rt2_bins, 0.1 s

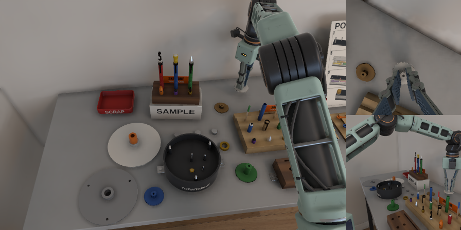R 477 -457 65, 1 0 -100, 3 -100 0, 14. Base. Camera 183 225 695, 45 -47 -76, -73 -68 -2

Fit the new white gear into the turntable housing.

0 132 146 134 128 130 130 255 128 128 128
